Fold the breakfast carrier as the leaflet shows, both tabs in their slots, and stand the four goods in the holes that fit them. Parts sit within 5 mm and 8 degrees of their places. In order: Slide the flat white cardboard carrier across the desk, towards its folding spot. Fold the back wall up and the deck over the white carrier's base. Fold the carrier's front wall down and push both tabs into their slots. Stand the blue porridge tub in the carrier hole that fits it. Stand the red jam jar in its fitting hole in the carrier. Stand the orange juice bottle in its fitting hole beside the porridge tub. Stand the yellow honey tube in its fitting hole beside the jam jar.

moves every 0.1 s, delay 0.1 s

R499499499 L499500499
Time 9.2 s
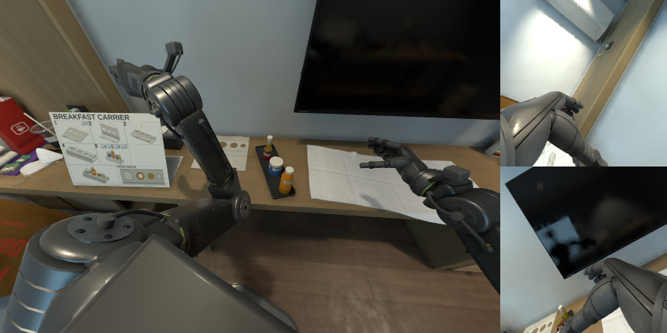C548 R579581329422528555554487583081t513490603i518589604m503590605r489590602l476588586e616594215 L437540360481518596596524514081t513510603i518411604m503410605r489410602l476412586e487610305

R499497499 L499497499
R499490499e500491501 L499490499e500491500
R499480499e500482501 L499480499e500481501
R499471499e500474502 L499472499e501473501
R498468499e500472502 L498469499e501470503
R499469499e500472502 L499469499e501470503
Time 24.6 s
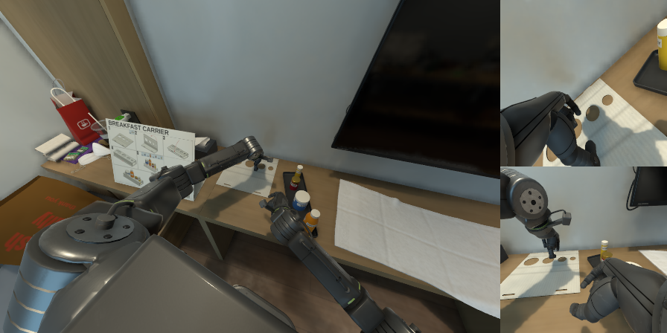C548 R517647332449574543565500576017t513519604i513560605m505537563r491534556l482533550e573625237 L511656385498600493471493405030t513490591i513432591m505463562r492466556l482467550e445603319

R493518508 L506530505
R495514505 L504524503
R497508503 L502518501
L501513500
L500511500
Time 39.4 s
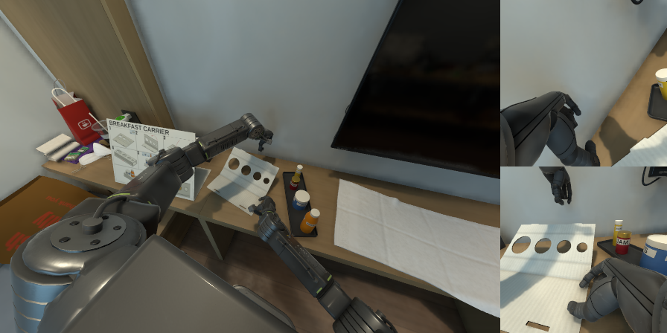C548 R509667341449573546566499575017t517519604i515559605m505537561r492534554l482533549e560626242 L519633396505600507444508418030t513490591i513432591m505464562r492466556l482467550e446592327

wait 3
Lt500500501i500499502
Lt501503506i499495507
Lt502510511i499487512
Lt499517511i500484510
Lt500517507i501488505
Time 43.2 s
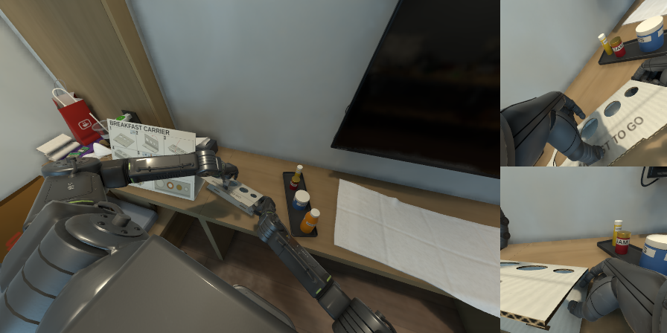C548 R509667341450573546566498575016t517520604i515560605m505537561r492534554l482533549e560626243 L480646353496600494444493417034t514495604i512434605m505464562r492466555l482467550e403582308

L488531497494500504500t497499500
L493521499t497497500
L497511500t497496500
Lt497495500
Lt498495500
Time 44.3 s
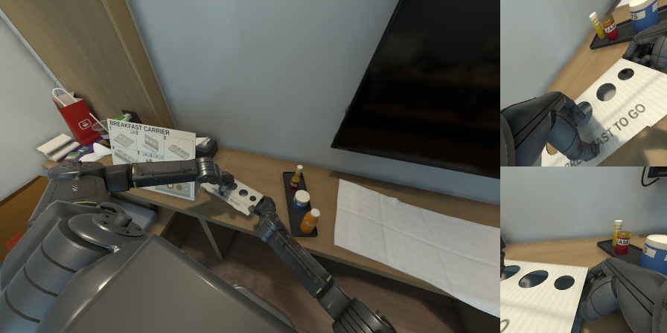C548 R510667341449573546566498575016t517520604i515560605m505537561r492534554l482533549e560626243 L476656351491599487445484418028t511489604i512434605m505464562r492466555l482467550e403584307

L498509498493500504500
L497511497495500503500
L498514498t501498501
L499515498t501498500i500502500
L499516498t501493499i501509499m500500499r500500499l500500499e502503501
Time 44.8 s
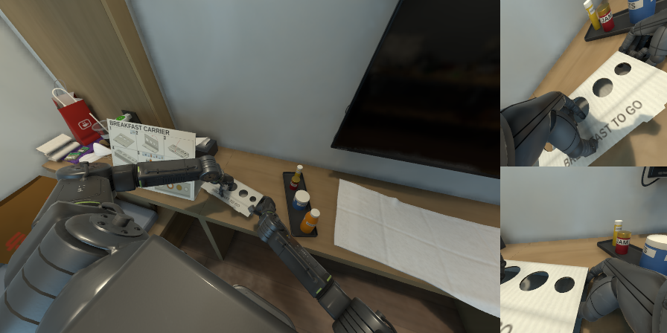C548 R509667341449573546566498575016t517520604i515560605m505537561r492534554l482533549e560626243 L475659350486597479446475420023t512484604i512434605m505464562r492466555l482467550e405586308

L498515497t502483496i502519497m500500497r500500498l501500498
L497514497t504471491i504529491r500500497
L498512498t503478494i502518495m500500497l501500498
L498510498t503486497i501507498m500500497r500500498l500500498
L498507498t502487496i500506498r500500498l500500498
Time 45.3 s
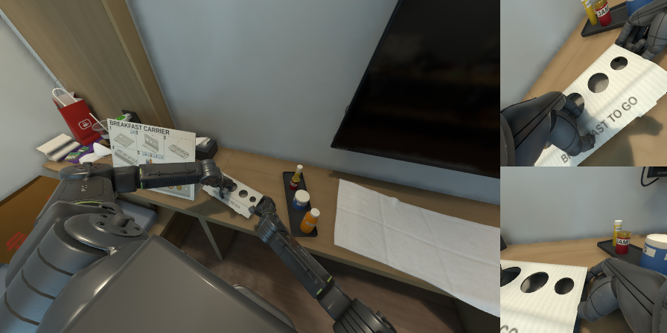C548 R509667341449572547565497576016t518520604i516560605m505537561r492534554l482533549e560626243 L474663349485597479446474420007t512476603i515449603m505463559r492466553l483467548e406587309

L498505497t503487496i501507498m500500497r500500498
L498505498i501510497l500499498
Lt502488497i501513496r500499498
L499505499t503487496i502514495m500499498
Lt502489497i501511497r500499498l500499498
Lt502492498i501508498m500499498
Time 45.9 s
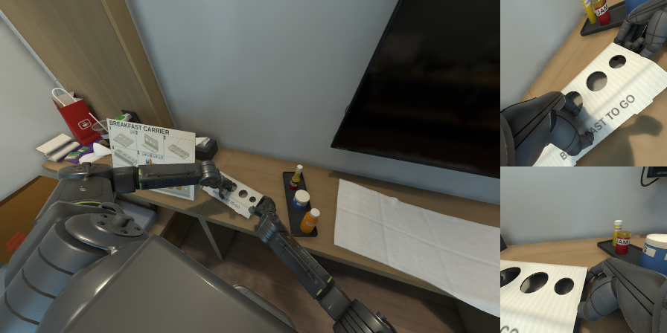C548 R509667341449572547565497576016t518520604i516560605m505537561r492534554l482533549e560626242 L473663348485597479447474420006t512474602i514447603m505463555r492466549l482466545e405587308

Lt502494499i500506499r500499498
Lt502496500i501505499l500499499
Lt502497500i501505499m500500499
Li501507498r499499499
Li501508498
R500513501 L499501500504501497500t502488496i502516494
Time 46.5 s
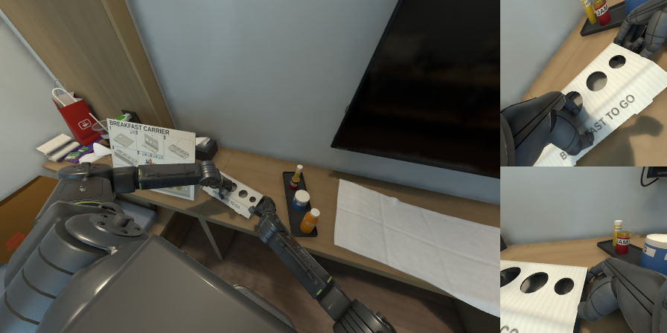C548 R509667341449572547565497576016t518520604i516560605m505537561r492534554l482533549e560626242 L473663348485597479446474420008t512474602i514446604m505462553r492464547l482465543e405586308

R500515501 L499494500510501493500t503480493i503522490
L500489501516500489500t504476490i504525488
L501487501520500486500t503475489i503526488m500500501
L501489502522501485500t503474488
L501493502522501484500t503474488i504527487
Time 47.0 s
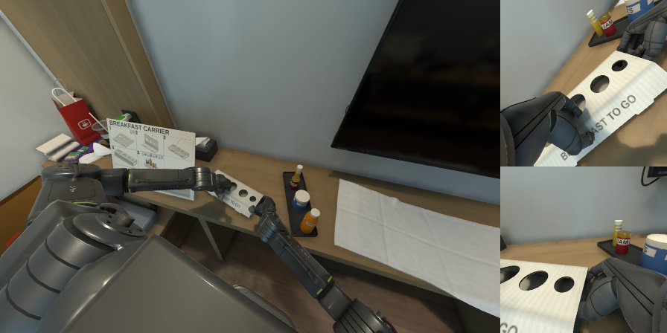C548 R509667341449572546566498576016t518520604i516560605m505537561r492534554l482533549e560626242 L474660349495600495445494417006t513473602i515447603m505462553r491464547l482465543e401583305

L502498502520501485500t502474488i503527486
R500516500 L503499503516501488500
L503500503512501491500t503478490i504526486m500500499
L502499502
Lt502482491i503522488
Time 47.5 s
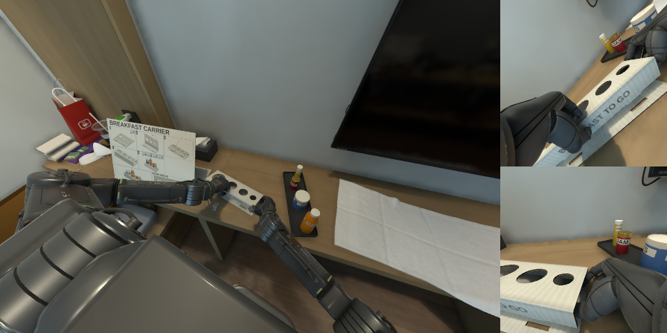C548 R510667341449573546566498575016t518520604i516559605m505537561r492534554l482533549e560626242 L475659350512598518445522419000t513466600i515454601m505462553r491464547l482465543e397583300

hold
L501500501499500501500
L502501501494500504500
L502501501490500507500
L502502501487501508500t502481491i503522487
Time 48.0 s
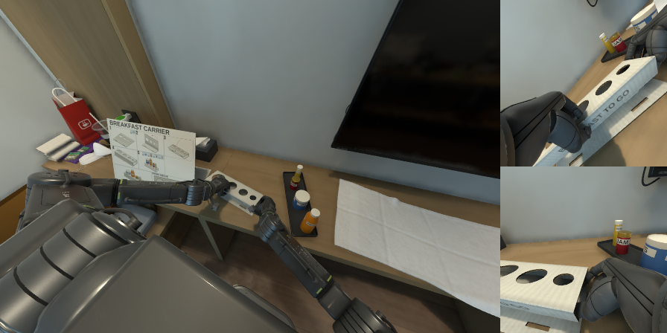C548 R510667341449573546566498575016t518520604i516560605m505537561r492534554l482533549e560626243 L475660350510598516445518418000t513465600i515455601m506462552r491464547l482465543e397583300

L502503501486501509500t502476489i504526485
L502503501486501509500
L501503501488500508500t503475487
L501502501491501506500
Lt503473485i505525484
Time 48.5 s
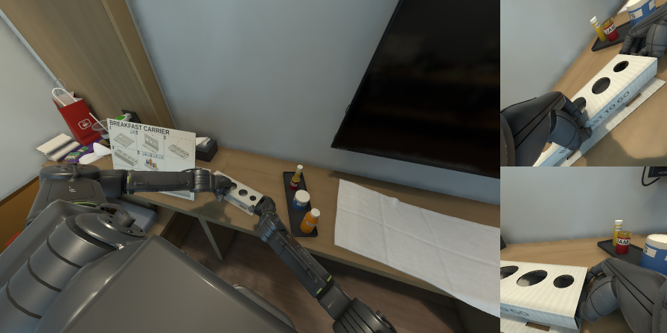C548 R510667341449573546566498575016t518520604i516560605m505537561r492534554l482533549e560626243 L475661350497600496444495417000t513466602i515456601m506462552r491464547l482465543e401583304

L501501501497501502500
hold
L501501501500500500500
hold
hold
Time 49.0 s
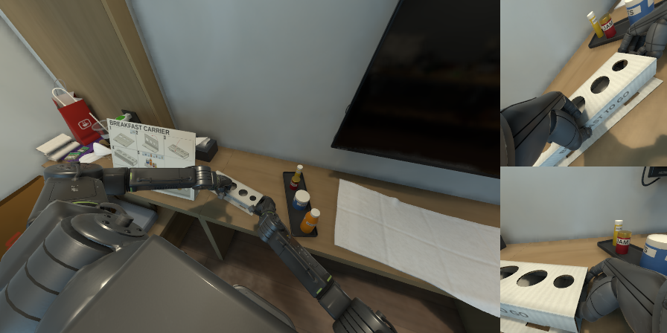C548 R510667341449573546566498575016t518520604i516560605m505537561r492534554l482533549e560626243 L475661350494600492444491418000t512466602i515456601m506462552r491464547l482465543e402583306

hold
L501504501497500502500
L501508501494500504500
L501509502494500504500
L502508502496500503500
L502506503
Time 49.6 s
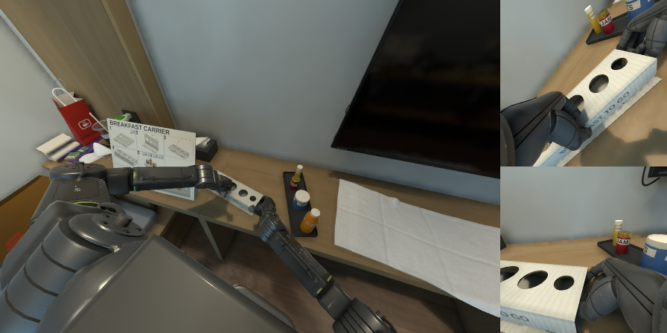C548 R510667341449573546566498575016t518520604i516560605m505537561r492534554l482533549e560626243 L474662349491599487445484418000t512466602i515457601m506462552r491464547l482465543e403585307

L503504504
hold
L503504505t504472483i505523484
L503504505
L503505505
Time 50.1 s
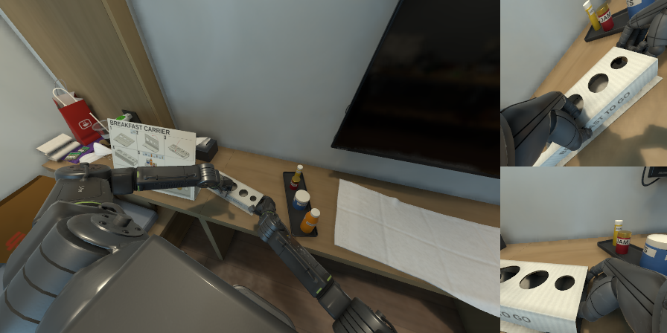C548 R510667341449573546566498575016t518520604i516560605m505537561r492534554l482533549e560626243 L475663350490598486445482418000t512467602i515458601m506462552r491464547l482465543e405586308

L502506503
L501507502
L501508501t504470482i505521485
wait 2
L500506501
L500504501
L501502501
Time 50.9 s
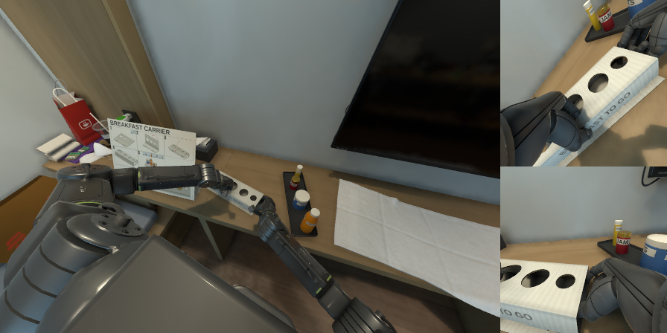C548 R510667341449573546566498575016t518520604i516560605m505537561r492534554l482533549e560626243 L475663351490599486445483418000t512468602i515459601m506462552r491464547l482465543e405587308

L501500502
L501499502
hold
hold
hold
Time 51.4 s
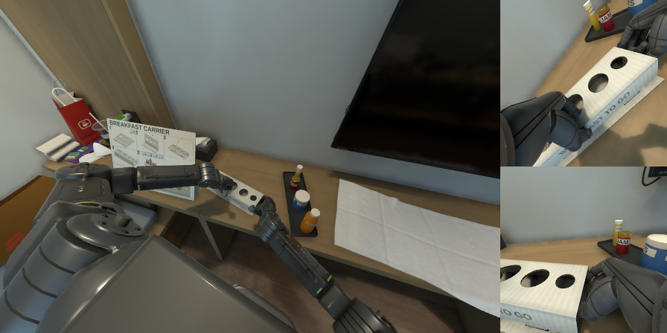C548 R510667341449573546566498575016t518520604i516560605m505537561r492534554l482533549e560626243 L475663350490598486445482418000t512467602i515458601m505462552r491464547l482465543e405586307

hold
L500501500503500497500
L499501498506500495500
L499502498506501496500
L500503500
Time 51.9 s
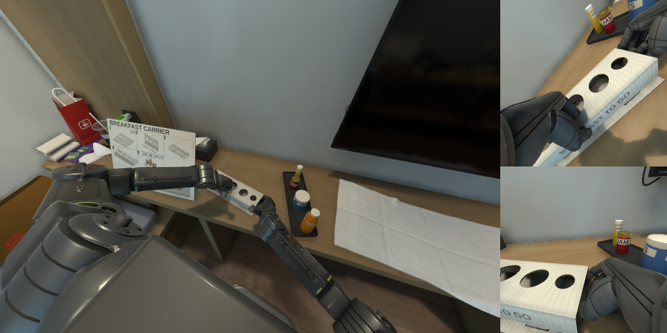C548 R509667341449573546566498576016t518520604i516560605m505537561r492534554l482533549e560626243 L475663350493599489445487418000t512467602i515457601m505462552r491464547l482465543e404585307

L502502502
L502502503501500499500
L503501504
L503502505
hold
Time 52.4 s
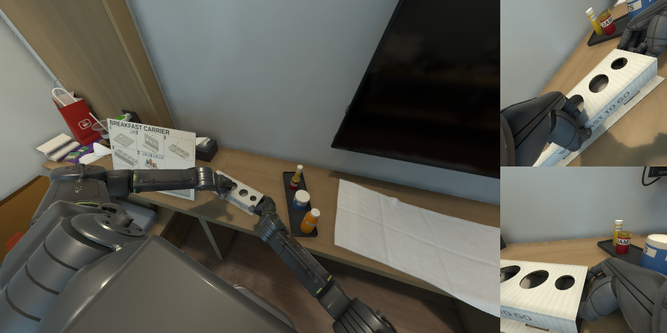C548 R510667341449573546566498575016t518520604i516560605m505537561r492534554l482533549e560626243 L475663350494599492444490418000t512467602i515457601m505462552r491464547l482465543e403585306

L502503503
L502504502
L501505501
hold
L501505501
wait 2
L501503501
L501500501
L501499501
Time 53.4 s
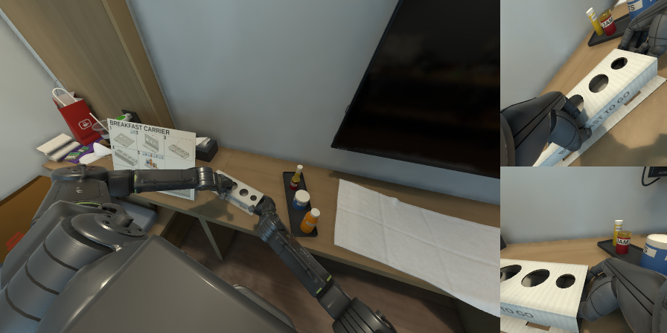C548 R510667341449573546566498575016t518520604i516560605m505537561r492534554l482533549e560626243 L475663351494600492444490418000t512467602i515458601m506462552r491464547l482465543e403586306

L501499501
L501499501
hold
hold
hold
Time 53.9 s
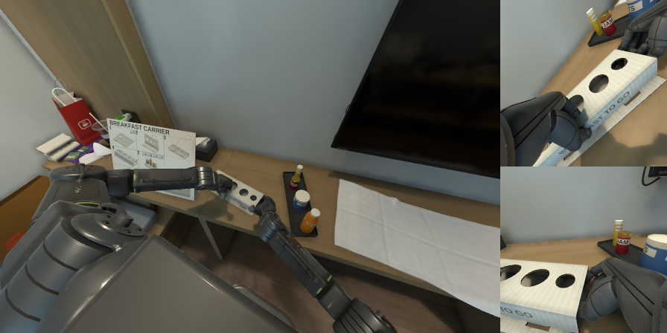C548 R510667341449573546566498575016t518520604i516560605m505537561r492534554l482533549e560626243 L475663351494599492444490418000t512467602i515457601m506462552r491464547l482465543e403585306

L500501499498500501500
L499502498497500502500
hold
L501503501
L502503502
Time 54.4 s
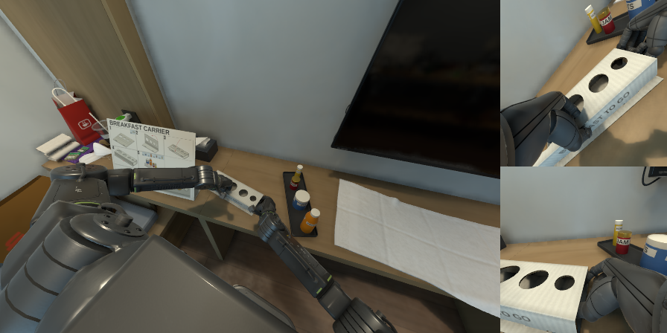C548 R510667341449573546566498575016t518520604i516560605m505537561r492534554l482533549e560626243 L475663350492599489445486418000t512467602i515457601m506462552r491464547l482465543e403585306

L502503503
L503502504
L503502505
L503503505
hold
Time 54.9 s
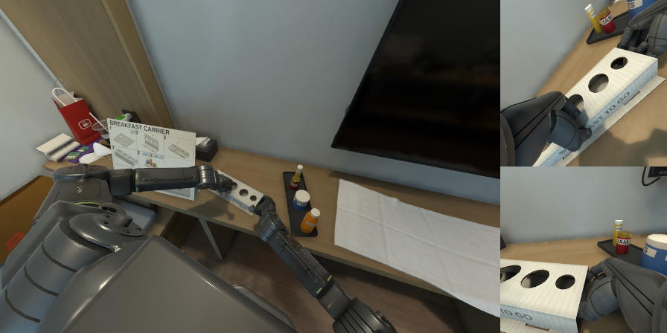C548 R510667341449573546566498575016t518520604i516560605m505537561r492534554l482533549e560626243 L475663351492599489445487418000t512467602i515458601m506462552r491464547l482465543e404586307

L502504502
L501505502i505522486
L501506501
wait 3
R500511500i498500500 Lt501484493i502512494
R501507500t495496500i498503500m500500501l500500501 L501505502t500499500i500501500
R502502500t495493501i498505501r500500501 L501504502t500501500i500499500
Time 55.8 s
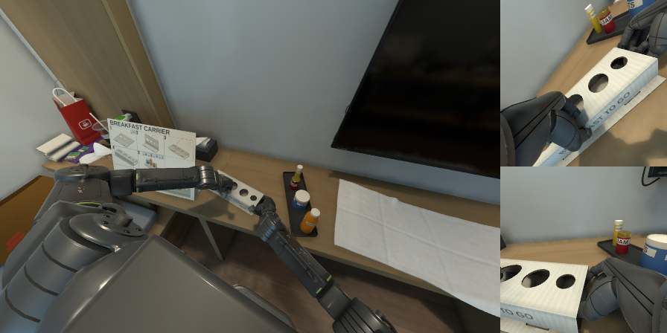C548 R510667341449573546566498575016t518520604i516560605m505537561r492534554l482533549e560626243 L475663351492599490445487418000t512467602i515458601m506462552r491464547l482465543e404587307

R504498498t495491501i498506501m500500502 L501503502t500501500i499498500
R509492495t494490501i497507501m500500501l500500501 Lt500500499i499497500
R513486491t494491500i497508500 L500501501t500500499i499497500
R515479489i497504499 Lt501509500i499488502m500501504r500501503l500502502
R516474489t500500499i499500500e522497494 L500500500t501512501i499486503l500501502
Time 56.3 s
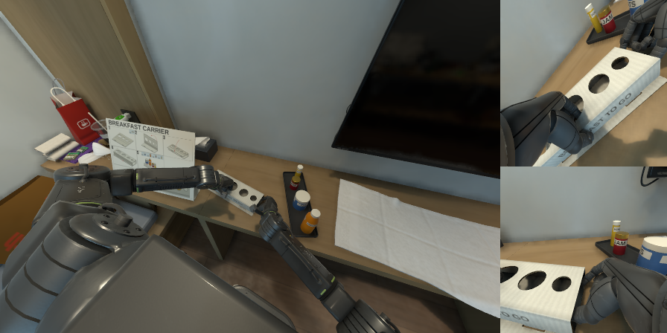C548 R512664339450574544566500575028t512511605i513567606m505537562r492534555l482533550e562626240 L476664350493599489444487418002t511473603i514455601m506462552r491464547l482465543e404586305

R514471490t501502500e521495496 Lt501512501i499487503m500501509r500501506l501502505
R512471491 L500499500t500506501i499492502r500501505l501501503
R509478493 L501495501t500501501m500500507r500500505l500500502
R506486496 L501489502m499499507r500500502l500500501
L502480502i500499500m499498506r500500502l500501502
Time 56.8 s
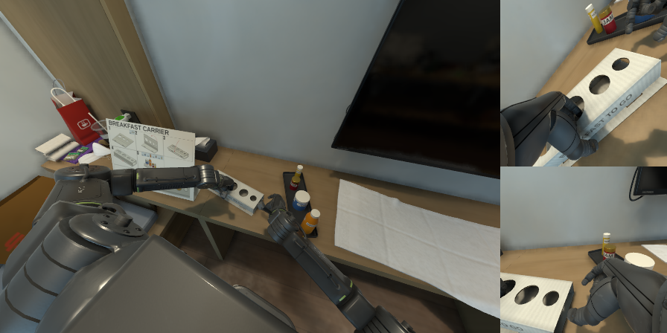C548 R517654335450574544566500575028t512512605i512567606m505537562r492534555l482533550e570625238 L476663351492599489444487418021t512485604i513439605m506464561r491466554l482467547e404586305

L502472501m500499501l501501502
L502466500m500500498
L501464500m500500498
L501466500m500501498
L501470500l500500501
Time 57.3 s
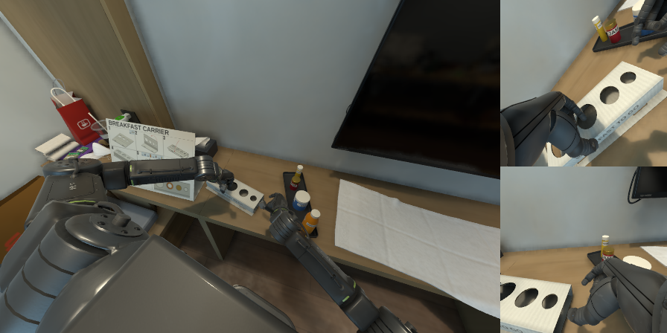C548 R518652334450574544566500575028t512512605i512567606m505537562r492534555l482533550e571625237 L476652351492599489444487418021t512484604i513438605m505463563r491466556l482468549e402581306

L501480499
L501488500
hold
hold
hold
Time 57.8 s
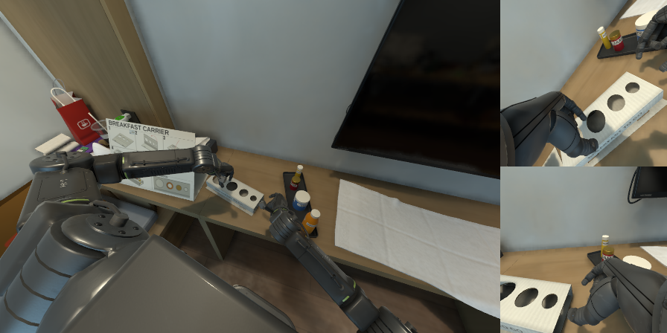C548 R518652334450574544566500575028t512512605i512567606m505537562r492534555l482533550e571625237 L477644352492599489444487418021t512484604i513438605m505464562r491466556l482468550e401577306

hold
hold
L500499497
L500499496
hold
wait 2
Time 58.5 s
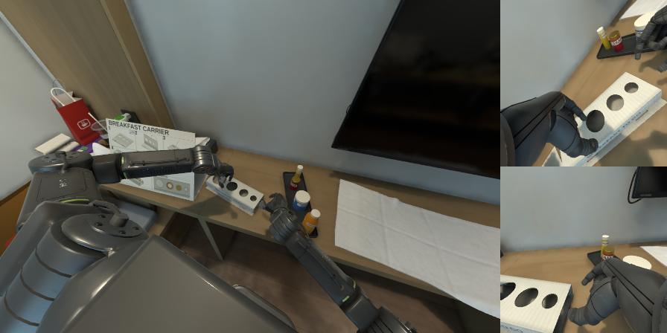C548 R518652334450574544566500575028t512512605i512567606m505537562r492534555l482533550e571625237 L477644351492599489444487418021t512484604i513438605m505464562r491466556l482468550e401577306

L501499499
Lt500502501i500497501m500500502
Lt500508501i501490502m499498513r500501505l500500502
Lt500517501i503481501m498483533r499497526l501502514
Lt500522499i502481499m498463539r498472544l499487535
Lt501519497i502484497m499455528r499452540l495459537
Li503491498m500465511r499452521l494447521
Lm500479501r498468503l496461504
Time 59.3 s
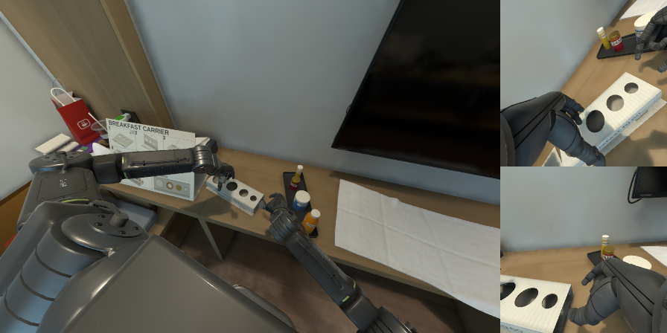C548 R518652334450574544566500575028t512512605i512567606m505537562r492534555l482533550e571625237 L477644351492599489444487418069t512505605i515416606m503432604r491444599l481456585e401577306

Lm500489500r499485498l499479494
Lt500501500r500493499
Lm500498500l500495498
Ll500499500
R500499498 Lt500496501i500501500m500501499r500501500l500499500
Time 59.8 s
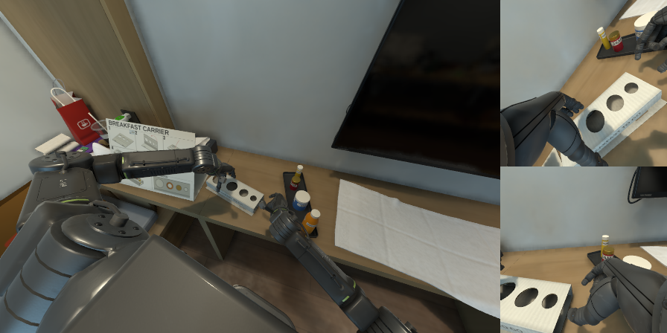C548 R518652334450574544566500575028t512512605i512567606m505537562r492534555l482533550e571625237 L477644351492599489444487418081t513511603i518412605m503410606r490410602l477413586e401577306

R501499488500499499500 L510498496502505501500t500494502i500504501m500505500r500505500l500503502
R502498473499497496500 L523497493504511501500t500495501
R505498455498495494500 L539495489507518501500t500493502i500499500m500501501r500504500l500503502
R509498442498493492500e528502466 L551494487510523501500t500499500i500494498m500501500r500499500l500501500e524524514
R516499435498492490500e535498461 L559493485512526501500t500498501i500496499r500501500l500501500e530526516
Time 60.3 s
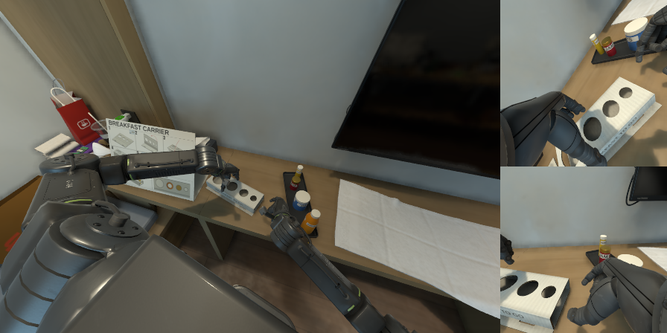C548 R519652327451577542564498577028t512512605i512567606m505537562r492534555l482533550e574626233 L483643350491599493436489424075t513505605i518419607m503415606r490415602l477415588e404581307

R523500435497491489500e539492459 L562493485513527501500t500487502i500504501m500505500
R532502439497491488500e542486458 L562492484513527501500t501474501i500511502m500507500
R541503445497492487500e545480458 L561493484512527501500t501471499i500513502m500508500
R549504451497492487500e547473460 L561493484512527501500t500513498i500493498m500498500l500501501
R555504459497493486500e546467462 L561494484512526501500t499523498i500491498
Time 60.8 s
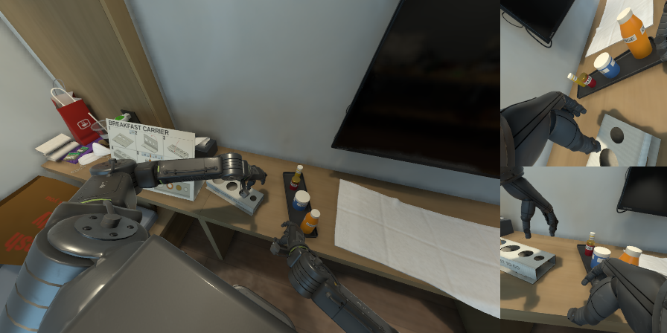C548 R529652301460585534554492584028t512512605i512567606m505537562r492534555l482533550e590623215 L508640345490598515412498453046t514482607i517426608m503421605r490416602l477417588e418592315

R560505466497493486500e544462465 L561495484513526501500
R564505472497494486500e540458468 L561496484513526501500i500498499l500499500
R566504477497495487500e536457471 L560498484513527501500
R567502481497496487500e531456473 L560499485512526501500
R567500484497497486500e526457476 L554500486511524500500
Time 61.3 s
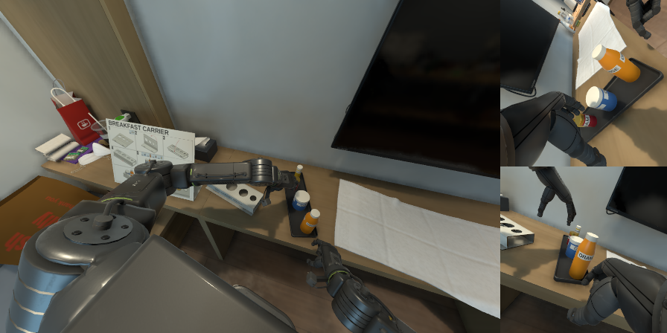C548 R554655287475593527543485589028t512512605i512567606m505537562r492534555l482533550e608607200 L534638339498594535401501490075t513505605i518417606m503417606r490416602l477417588e437598320

R567498486497498485500 L545500488509520500500
R566494486496499485500 L531500491507515500500
R563490485496499484500 L517500495504509500500
R553487484496500485500 L507499498
R541485484497500486500
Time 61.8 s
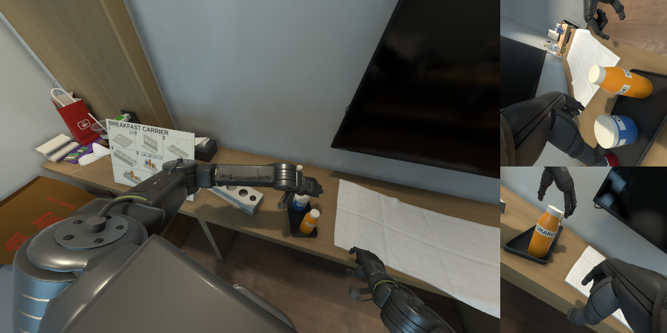C548 R583654280494597522537482591028t512512605i512567606m505537562r492534555l482533550e617589190 L552639335508588546402500518076t513505605i518416605m503417606r490416602l477417588e452599323

R525488488498501490500
R512493493
hold
hold
hold
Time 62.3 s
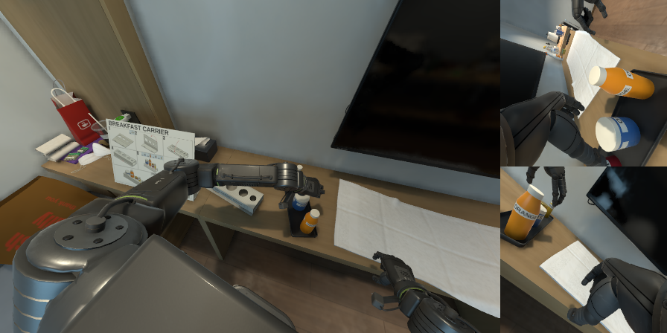C548 R595650276507598519535479591028t512512605i512567606m505537562r492534555l482533550e619582186 L553639335509588546402500519076t513505605i518416605m503417606r490416602l477417588e452599323

hold
hold
hold
R498500500 L497499500
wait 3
L499511502
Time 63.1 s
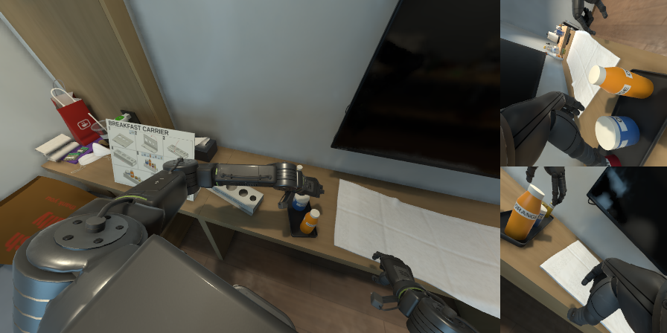C548 R595650276507598519535480591028t512512605i512567606m505537562r492534555l482533550e619582186 L553639335509588546402500519076t513505605i518416605m503417606r490416602l477417588e452599323

L500523504
L500533506
L500533507t500498500i500503500m500502500r500502500l500503501
L500528507t500492500i500508500m500508500r500508500l500507503
L499522505t500489500i500512500m500511500r500511500l500511503
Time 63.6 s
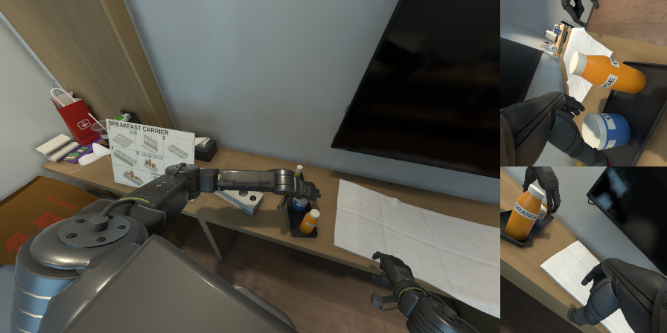C548 R595650276507598519535480591028t512512605i512567606m505537562r492534555l482533550e619582186 L553649338508588546402500519073t513504605i518418605m503418606r490417602l477420590e453602321

L499513503t500490500i500511500m500511500r500511500l500506501
L499506501t500500499i500501500m500500499r500506500
Lt500493500i500503500m500501500r500505500l500501500
Lt501484500i500507500m500503500
Lt501477498i500512499m500507499r500503500l500503500
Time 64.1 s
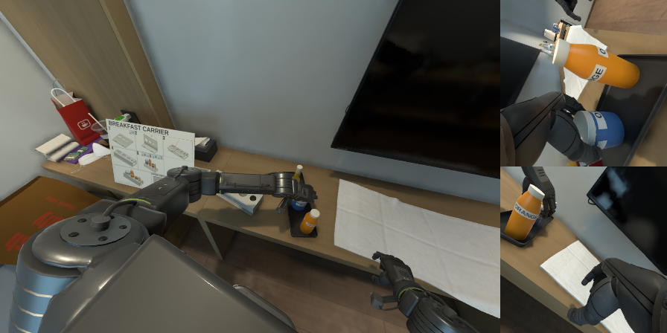C548 R595650276507598519535480591028t512512605i512567606m505537562r492534555l482533550e619582186 L553654339509588546402500519055t513494605i518427605m503426605r490430602l477428592e453604320

Lt501480498i500512499
Lt501480497i500514499m500508499r500503500l500502500
L499498499l500501500
L499489499r500503499
L499480500i499513499
L499475500
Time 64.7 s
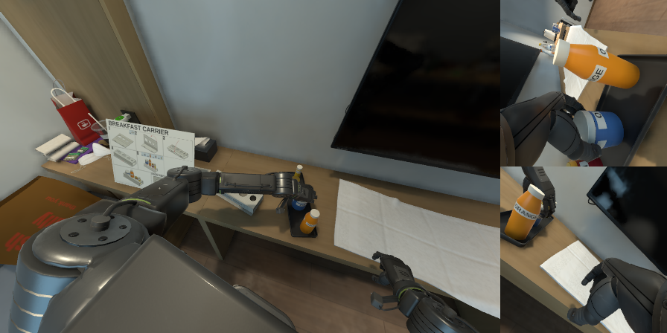C548 R595650276507598519535480591028t512512605i512567606m505537562r492534555l482533550e619582186 L553653339508588546402500519052t513492605i518428605m503428605r490432602l477432592e453603320

L499476500
L499484499
L499491499
hold
hold
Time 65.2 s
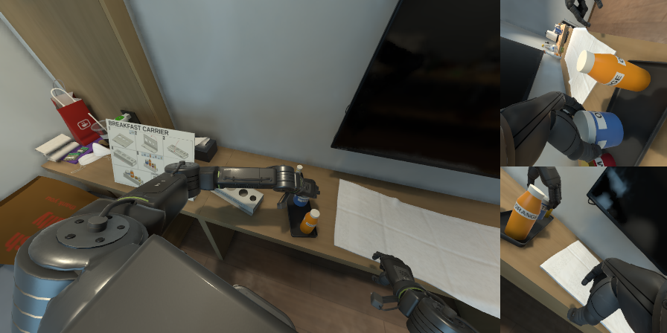C548 R595650276507598519535480591028t512512605i512567606m505537562r492534555l482533550e619582186 L553645338509588546402500519052t513493605i518428605m503428605r490432602l477432592e453601322

L499499500
hold
Le501510493
Le501522484
L499500499e503532476
Le505534472
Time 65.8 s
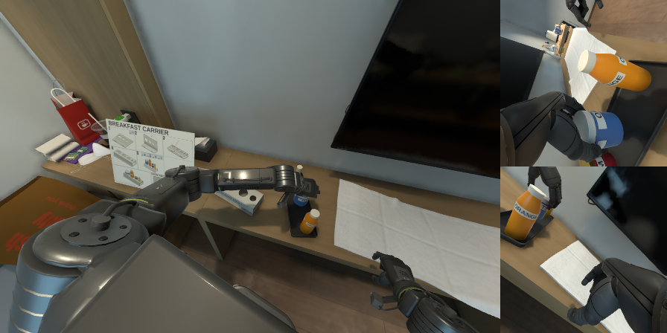C548 R595650276507598519535480591028t512512605i512567606m505537562r492534555l482533550e619582186 L553645339509588546402500519052t513493605i518428605m503428605r490432602l477432592e453603320

Le508533469
Le507525475
hold
hold
hold
